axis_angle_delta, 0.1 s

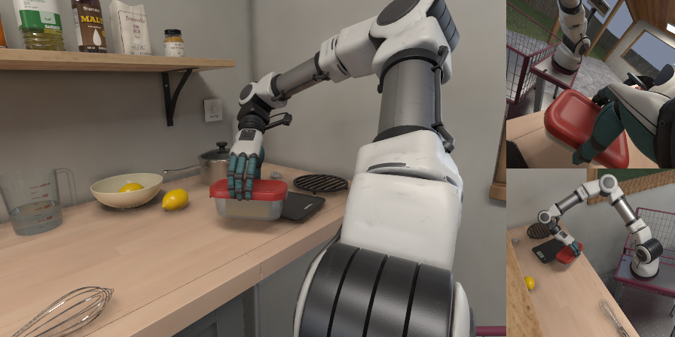R 398 -522 1022, 4 13 -99, 19 97 14, 93, tips 15 -10 123, 21 99 125, 4 99 125, -12 100 122. Camera 364 114 1239, 4 -97 -26, -100 -4 -3

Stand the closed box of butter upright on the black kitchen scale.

position: -2.7 -4.2 0.0; rotation: -0.05 -0.01 -1.00 8.5; gripper: 7.9; thumb: -0.1 2.3 0.3; index: -0.1 -1.7 0.2; middle: 0.0 -0.9 0.0; ring: 0.0 -0.4 0.1
